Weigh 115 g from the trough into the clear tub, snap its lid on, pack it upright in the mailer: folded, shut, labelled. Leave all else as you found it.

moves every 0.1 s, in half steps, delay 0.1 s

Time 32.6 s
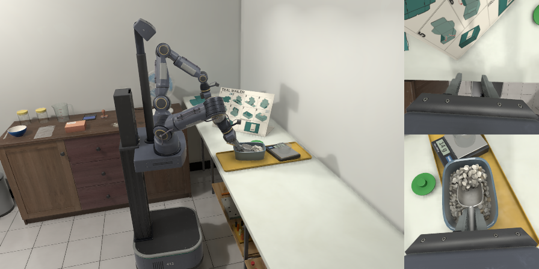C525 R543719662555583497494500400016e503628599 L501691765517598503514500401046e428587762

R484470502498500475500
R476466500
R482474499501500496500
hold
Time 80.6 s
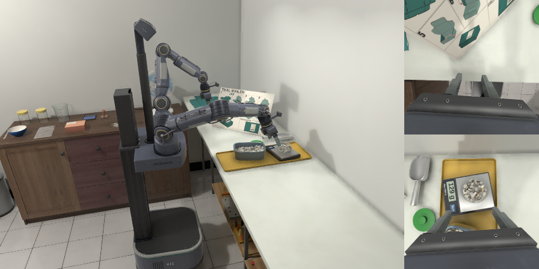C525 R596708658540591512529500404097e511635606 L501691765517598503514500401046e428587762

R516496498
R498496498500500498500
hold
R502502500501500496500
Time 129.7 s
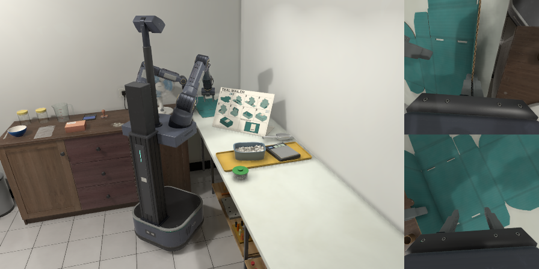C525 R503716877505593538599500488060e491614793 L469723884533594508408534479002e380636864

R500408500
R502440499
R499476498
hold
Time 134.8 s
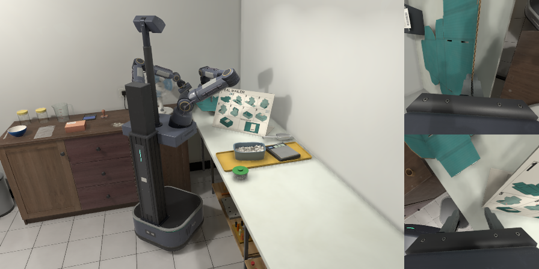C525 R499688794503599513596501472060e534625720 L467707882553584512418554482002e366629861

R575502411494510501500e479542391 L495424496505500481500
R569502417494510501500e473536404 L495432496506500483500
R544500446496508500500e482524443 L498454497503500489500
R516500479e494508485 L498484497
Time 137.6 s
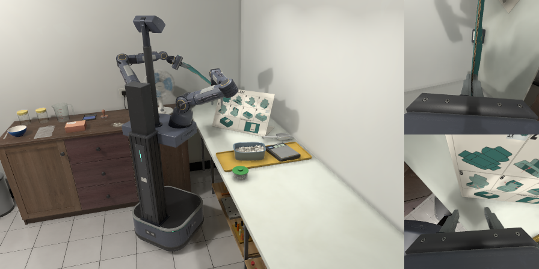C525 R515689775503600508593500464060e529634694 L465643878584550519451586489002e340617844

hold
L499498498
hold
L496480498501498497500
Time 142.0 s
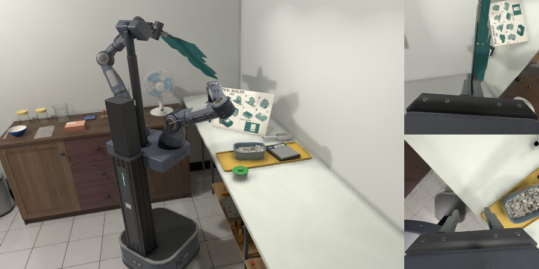C525 R507689692504600508590500457060e515634614 L441568783577545545461589478002e339593744

B473487496
L499500506 B483492497
B491496498
R500500503 B496495496
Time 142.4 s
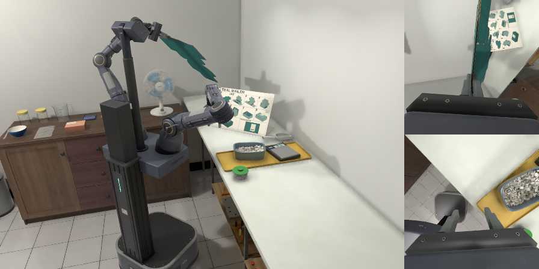C525 R505689680504600508590500456060e512634599 L440568772578545544460589478002e337593731

B495487491
B490475483
B484465476
B480457470
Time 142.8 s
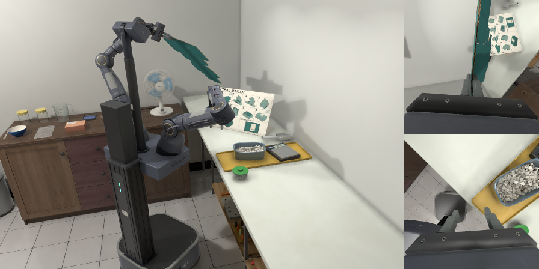C525 R510689671504600507588500453060e514634590 L448569765579545541460589479002e342593728

B476449464
B474443459
B472440457
B472440457
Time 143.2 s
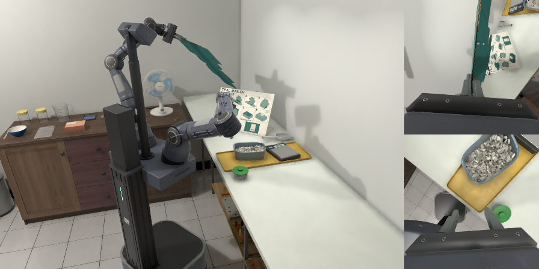C525 R522689637505600507583500444060e516634559 L471569737583545532458589484002e360593713

B471438456
B472441457
B473444460
B477451465
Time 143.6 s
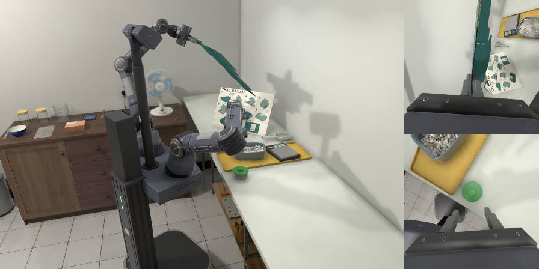C525 R531689596506600507575500434060e516634520 L493569702587545521456589489002e380593693

B481457470
B485467476
B489477483
B494488491
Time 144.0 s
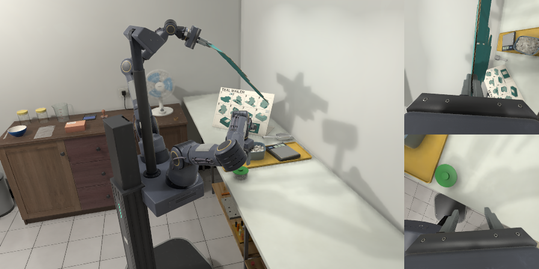C525 R534689569506600506569500428060e512634492 L505568678588545514455589493002e393593677

B498493495
B500490493
B500479486
B499466478
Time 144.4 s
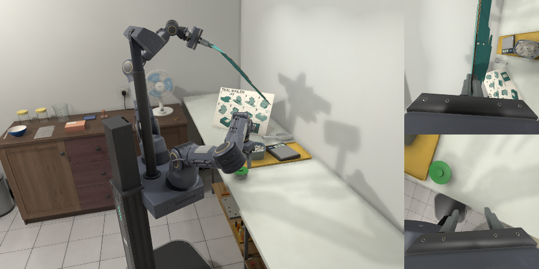C525 R534689565507600506568500427060e511634486 L506569675588545512455589493002e396593673

B497456472
B496447466
B496441462
B496435458
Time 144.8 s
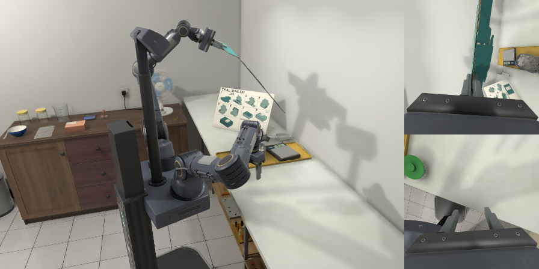C525 R542689537507600505561500421060e511634464 L525569648589545504455589498002e411593660

B496433457
B495432455
B495434456
B496438459
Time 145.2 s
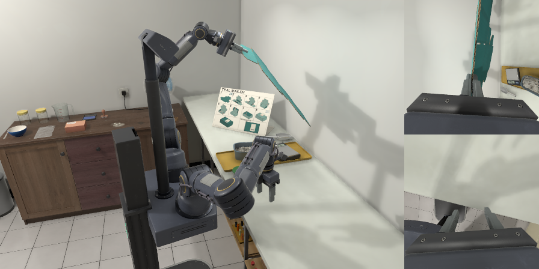C525 R548689497507600504550500413060e509634430 L546569610589545493455589504002e434593636

B497444463
B497450468
B497461475
B498471481
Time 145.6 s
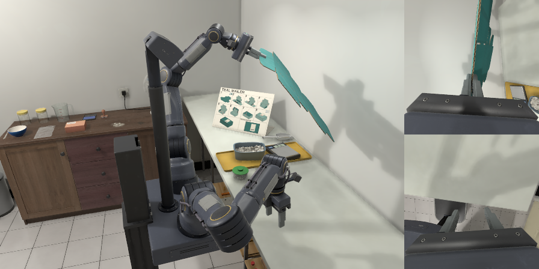C525 R550689465508600504541500409060e502634401 L559569577588545484455589509002e451593614

B499483488
hold
hold
hold
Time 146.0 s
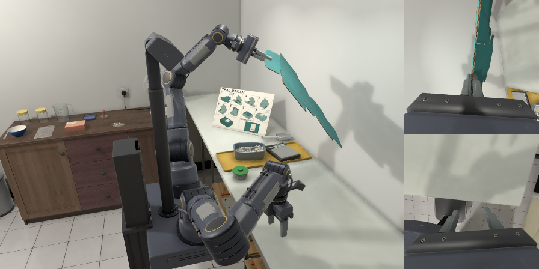C525 R549689456508600504538500408060e500634390 L561569568587545481456589510002e457593606

hold
hold
hold
hold
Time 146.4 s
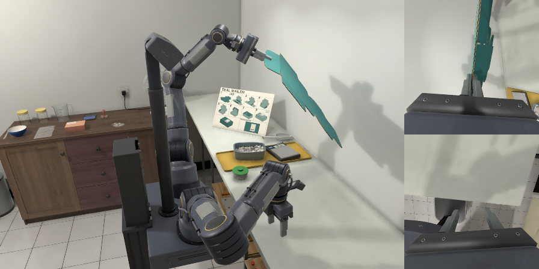C525 R549689456508600503538500408060e499634391 L561569568587545481456589510002e457593606

hold
Le508504510
Le524512522
Le538520531
Le546522533
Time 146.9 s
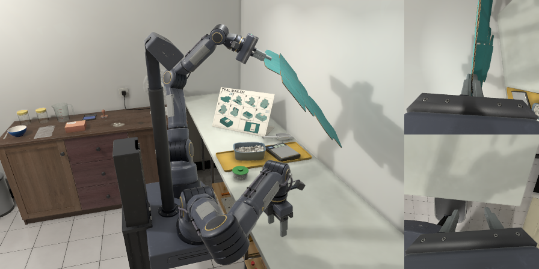C525 R549689456508600503538500408060e499634391 L561569568587545481456589510002e458594608

Le550524532
Le555526531
Le560526526
Le561526520
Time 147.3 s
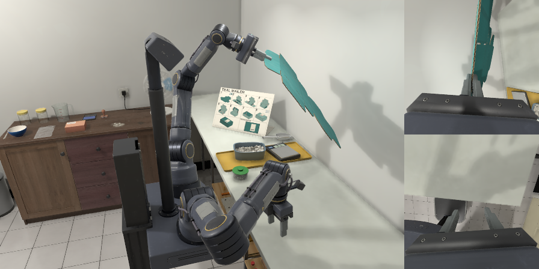C525 R549689456508600503538500408060e499634391 L561569569587545481456589510002e469599614

Le564528514
Le563528510
Le546518504
hold
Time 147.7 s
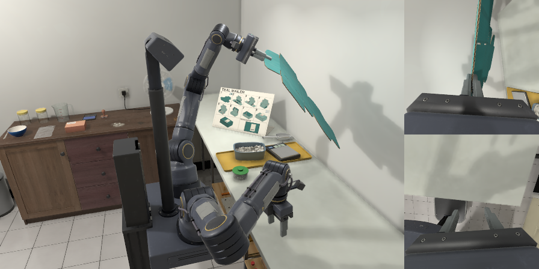C525 R549689457508600503538500408060e499634391 L561569569587545481456589510002e482604617

hold
hold
hold
L507528485500494500500
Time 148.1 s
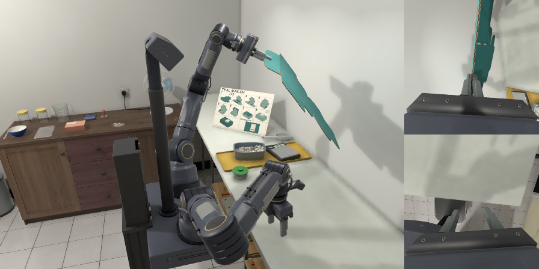C525 R549689456508600503538500408060e499634391 L561569568587545481456589510002e484605618

L520558467500490500500
L525570461500488498500e508510508
L523572460500488500500e512508503
L521570460500488500500
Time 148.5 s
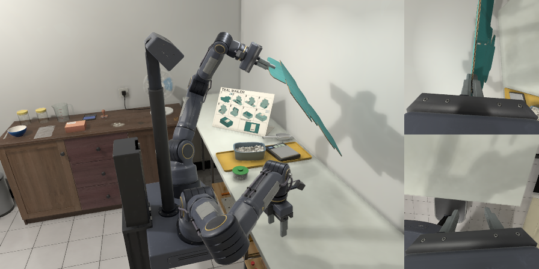C525 R549689456508600503538500408060e499634391 L565578563588545487455589507002e485607619

L521568460500488500500
L523568460500488500500
L523570462500488500500e516492483
L523570460500488500500e523492481
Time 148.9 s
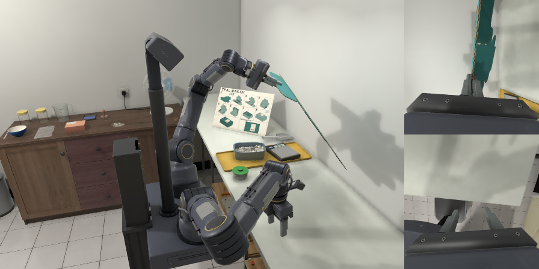C525 R549689456508600503538500408060e499634391 L571594555589546495454589503002e486606617

L523568460500488500500e526492475
L523568462500488500500e531492470
L521568462500488500500e538498469
L523570462500488500500e547502465
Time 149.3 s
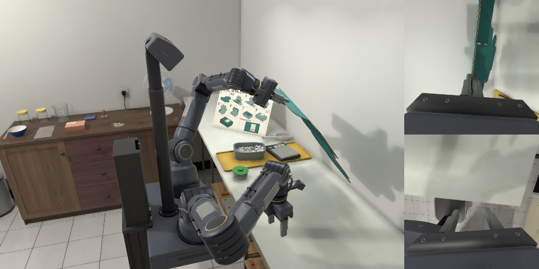C525 R549689456508600503538500408060e499634391 L576607547589546503454589499002e492604612

L523570462500488500500e553506463
L523570460498488500500e559510458
L523568460498488500500e559514456
L523570462500488500500e560520452
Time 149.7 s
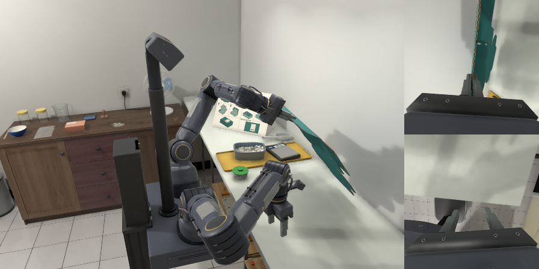C525 R549689456508600503538500408060e499634391 L582624538588547512454588494002e503605604

L520566464500488500500e558522453
L511540478
hold
hold
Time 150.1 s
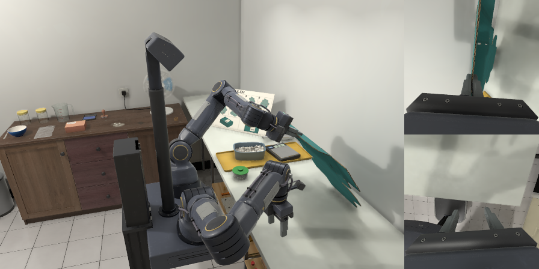C525 R549689456508600503538500408060e499634391 L587637530586547518454588490002e514609595

hold
L498498502502500498500
hold
L488512499
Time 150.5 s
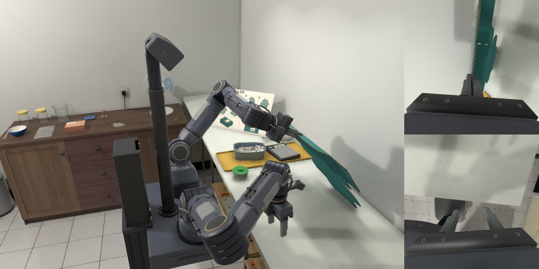C525 R549689456508600503538500408060e499634391 L587637530586547518454588490002e514609595

L472538498
L456556494500500502500
L449560491499500506500e511508498
L443558489498500508500e513510495
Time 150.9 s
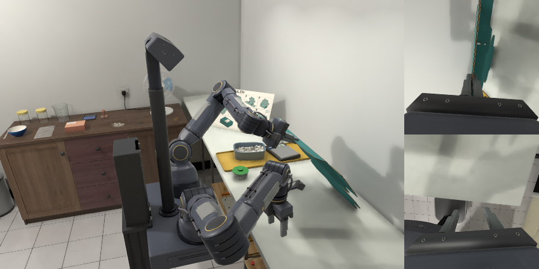C525 R549689456508600503538500408060e499634391 L582644529586547519454588490002e514609595

L443556489496500509500
L445560490498500510500
L451566491497500512500
L457568492497500514500e523520491
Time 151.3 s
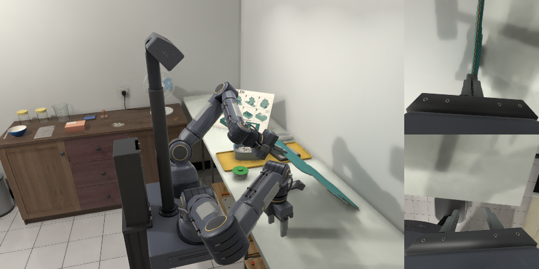C525 R549689456508600503538500408060e499634391 L570657527583553518449585489002e517610593

L460570495497500514500e526526492
L466572495497500514500e530528492
L472574496497500514500e531530491
L476576497497500514500e530534492
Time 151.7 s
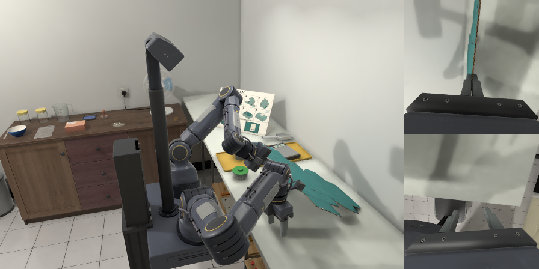C525 R549689456508600503538500408060e499634391 L563672525578561517441580487002e522615590

L480578498497500514500e530536492
L484578498497500516500e530538496
L488580499495500515500e529544498
R512504519500502500540 L492580500495500515500e526546502
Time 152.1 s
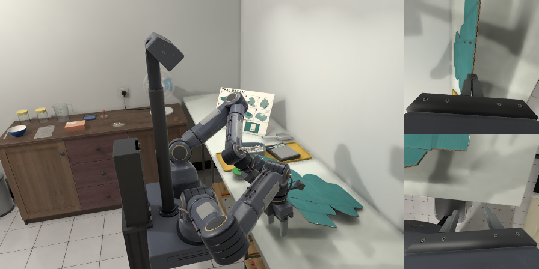C525 R549689456508600503538500408060e499634391 L559688524571569516433573486002e528623588

R539516554500504502540 L496582501497500516500e526548504
R560524579499506504540 L500580502497500516500e524550503
R566524589497506503540e621486562 L502580502497500516500e524552503
R565524586500508502540e617502565 L502574502497500514500e520548504
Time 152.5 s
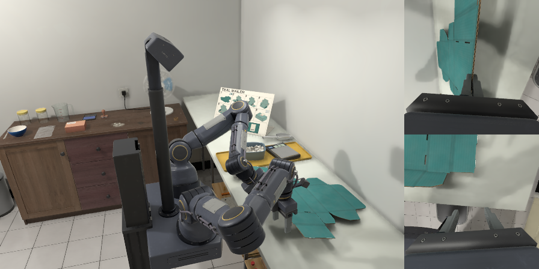C525 R556692465506600503536500407063e513630397 L558706524563576514425564484002e534633588

R563524586500508502533e610516568 L502564502497500512500e516544503
R563524586500508502500e603524572 L500554502498500508500
R564526588500506502500e597530579 L500546502499500506500
R565526586500506502500e586532583 L500528502
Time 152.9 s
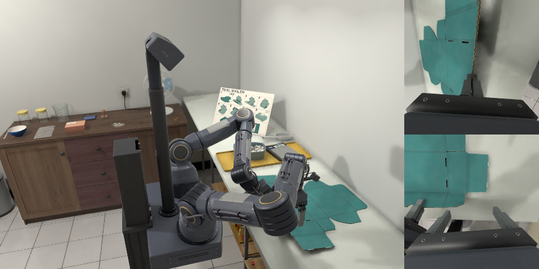C525 R570698483504600501531500405100e536632411 L559720524556582513420558483002e538642588

R565526586500508502500e577536585 L498512502497500503500
R565524586500508502500e568536589
R565524586500506502500e560534591
R565526586500506502500e554538596
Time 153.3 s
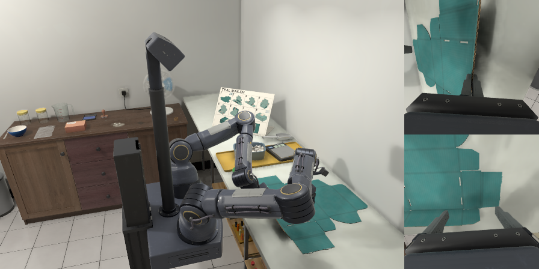C525 R584703501502600500526500403110e553639429 L559724525555583512419556483002e538645588

R565526586500508502500e546540598
R551520567 L498500500
R525510534
hold
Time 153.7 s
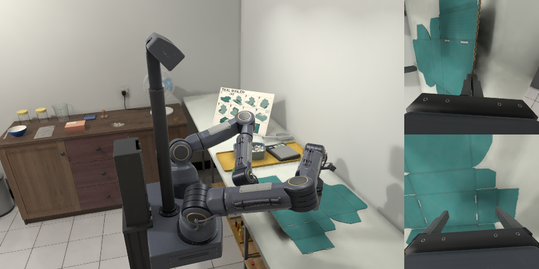C525 R598709518499600500521500402110e562646449 L559724525555583512419556483002e538645588

hold
hold
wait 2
L500500500
hold
